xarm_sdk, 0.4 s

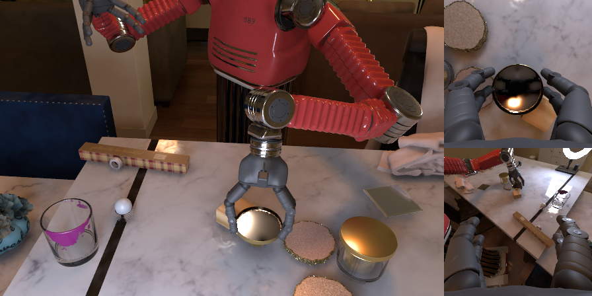R 465 -71 302, 4 86 -51, 100 -6 -2, 126, tips 18 -74 147, 18 74 147, -18 74 147, -18 -74 147. L 500 514 63, 27 23 -93, 64 -77 0, 77, tips 18 46 146, 18 -47 147, -18 -53 146, -18 52 146. Camera 895 859 610, -54 -62 -57, -76 65 1
right.set_servo_cartesian([465.2, -70.7, 301.8, -178.2, -59.2, 85.0])
right.set_gripper_position(850)
right.move_thumb(18.4, -73.8, 146.7)
right.move_index(18.4, 73.6, 146.7)
right.move_middle(-18.4, 73.6, 146.7)
right.move_ring(-18.4, -73.6, 146.7)
left.set_servo_cartesian([500.0, 514.5, 62.9, -179.8, -21.1, 39.9])
left.set_gripper_position(518)
left.move_thumb(18.4, 45.9, 146.4)
left.move_index(18.4, -47.0, 146.7)
left.move_middle(-18.4, -53.1, 146.2)
left.move_ring(-18.4, 52.5, 146.1)

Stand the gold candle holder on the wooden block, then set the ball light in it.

right.set_servo_cartesian([465.1, -70.7, 301.9, -178.2, -59.2, 85.1])
left.set_servo_cartesian([499.1, 505.0, 109.2, -179.8, -21.1, 38.8])
left.set_gripper_position(512)
left.move_thumb(18.4, 45.8, 146.1)
left.move_index(18.4, -46.4, 146.7)
left.move_middle(-18.4, -32.1, 145.2)
left.move_ring(-18.4, 31.2, 145.2)
